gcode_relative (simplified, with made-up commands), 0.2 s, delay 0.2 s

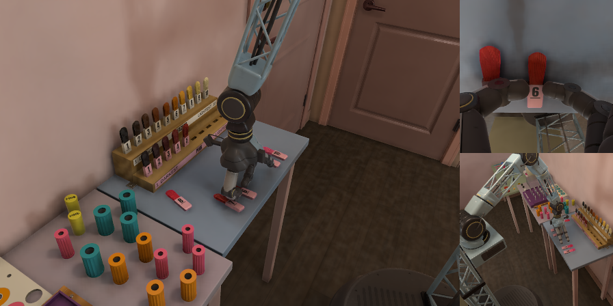R 657 -6 809, -8 -3 -100, -31 -95 5, 15, tips 0 -21 158, 30 121 160, 0 18 161, -30 124 157. Camera 582 703 1464, 13 -79 -60, -98 -19 5

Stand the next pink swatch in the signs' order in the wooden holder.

G91 G1 X0.1 Y-0.1 Z1.9 A-0.7 B0.0 C0.2 S0.3
M100 (thumb) 0.0 1.4 -0.6
M100 (index) 0.0 -4.6 4.1
M100 (middle) 0.0 -2.7 -0.9
M100 (ring) 0.0 -5.5 3.5
